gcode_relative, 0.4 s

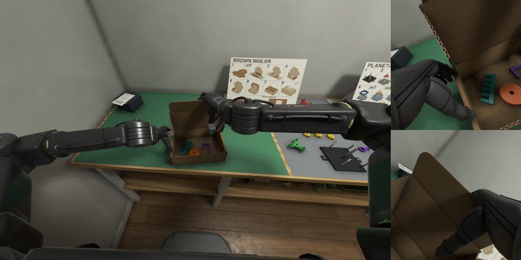R 519 -20 215, 46 23 -86, 76 40 52, 81, tips 13 -10 103, 18 89 104, 4 90 106, -10 90 102, -23 85 87. L 466 123 84, 4 -32 -95, -98 -18 2, 70, tips 15 2 105, 20 -82 106, 4 -79 106, -11 -81 102, -23 -80 90. Base. Head 2 47. Camera 126 3 526, 68 2 -73, 4 -100 0

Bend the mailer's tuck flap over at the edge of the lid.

T1 G91 G1 X6.3 Y6.3 Z-12.1 A7.5 B-13.9 C-0.8 S80.6
T2 G91 G1 X-0.9 Y-0.1 Z0.5 A0.0 B0.0 C0.0 S54.4
